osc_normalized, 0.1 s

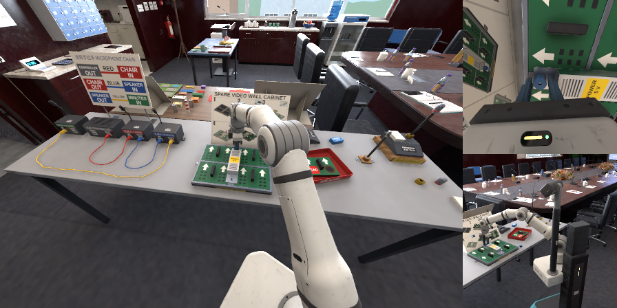R 515 516 850, 0 0 -100, -82 -57 0, 32. Base. Camera -9 196 1428, 58 39 -71, 56 -83 0

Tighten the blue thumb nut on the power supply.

[0.000, 0.000, 0.000, 0.000, 0.000, 0.000, 0.26, 0.000, 0.000, 0.000]
